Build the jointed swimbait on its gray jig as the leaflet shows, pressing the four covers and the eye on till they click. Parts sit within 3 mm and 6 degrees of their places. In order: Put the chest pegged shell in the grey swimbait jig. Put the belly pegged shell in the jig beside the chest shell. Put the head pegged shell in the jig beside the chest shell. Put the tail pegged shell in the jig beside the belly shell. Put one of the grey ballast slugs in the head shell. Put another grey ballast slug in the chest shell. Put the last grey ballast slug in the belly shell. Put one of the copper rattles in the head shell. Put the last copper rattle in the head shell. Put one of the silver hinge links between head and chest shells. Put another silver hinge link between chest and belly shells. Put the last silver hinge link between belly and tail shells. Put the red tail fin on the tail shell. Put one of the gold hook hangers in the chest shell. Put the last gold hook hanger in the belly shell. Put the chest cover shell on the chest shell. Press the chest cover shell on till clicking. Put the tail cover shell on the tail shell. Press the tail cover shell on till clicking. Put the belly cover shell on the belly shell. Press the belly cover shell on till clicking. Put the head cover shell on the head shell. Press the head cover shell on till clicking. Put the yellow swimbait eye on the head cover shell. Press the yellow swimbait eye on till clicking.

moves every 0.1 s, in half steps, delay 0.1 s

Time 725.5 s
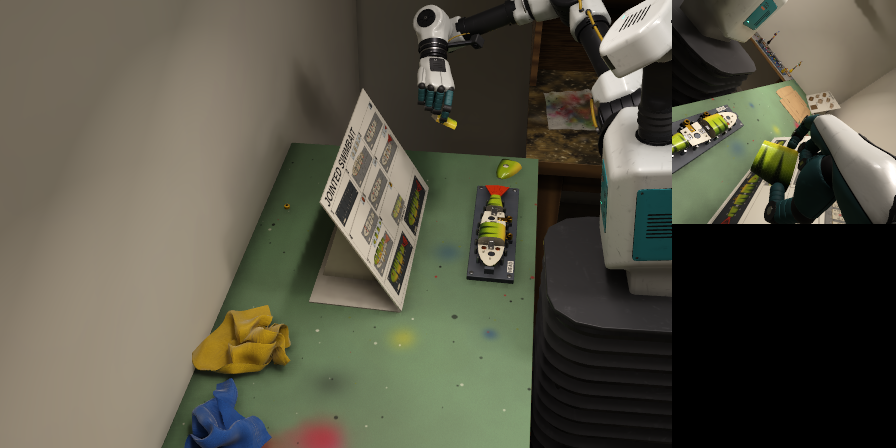C539 R536751642488593466514468406030t517517608i517578608m507545562r490542556l478542551e606694667

B493529558
B494524549
B496516533
B498507515
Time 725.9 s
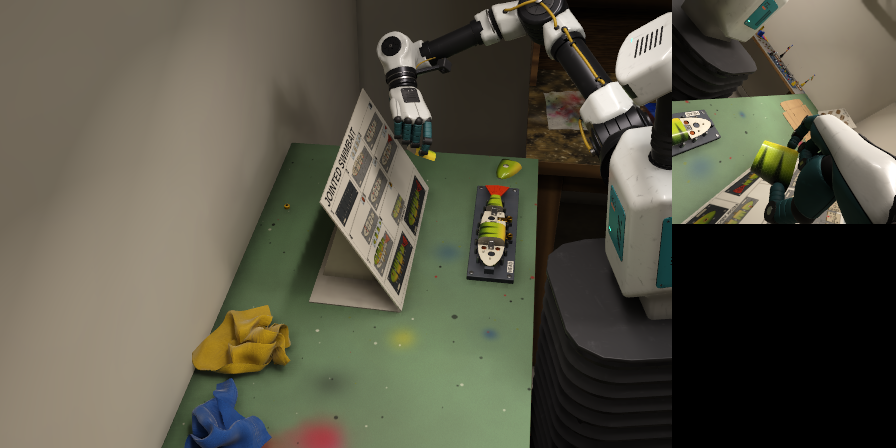C539 R524751614494594466529469409030t517517608i517578608m507545562r490542556l478542551e591694652

hold
hold
hold
hold
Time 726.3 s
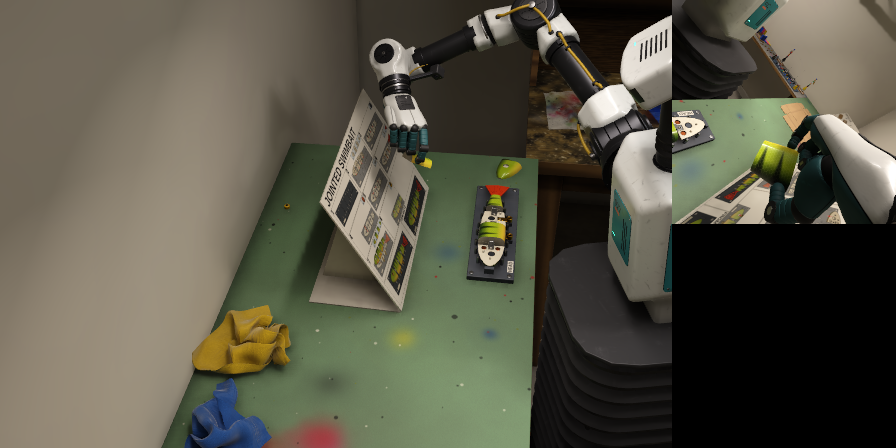C539 R523751613494594465530468410030t517517608i517578608m507545562r490542556l478542551e590694652

hold
hold
hold
hold
